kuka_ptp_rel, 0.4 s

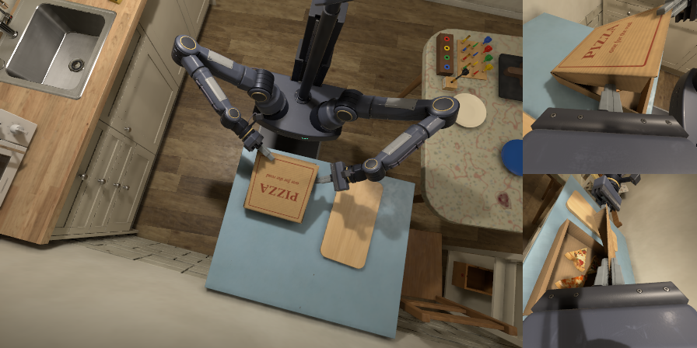R joints 84 42 101 134 5 14 -129, 385 -77 1015, 44 86 -27, 55 -2 83, 5. L joints 75 38 88 117 -13 39 -60, 427 131 965, 28 -77 -58, -94 -34 -1, 0. Torso joints 420. Base. Camera 647 -54 1969, -19 -5 -98, -24 97 0

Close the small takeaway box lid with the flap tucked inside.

R: PTP_REL {A1 0.15, A2 1.11, A3 -0.32, A4 1.21, A5 -0.87, A6 -1.41, A7 -0.97}
R: GRIP(0.1)
L: PTP_REL {A1 0.00, A2 0.10, A3 -0.32, A4 0.32, A5 -0.31, A6 0.00, A7 -0.34}
L: GRIP(0.2)
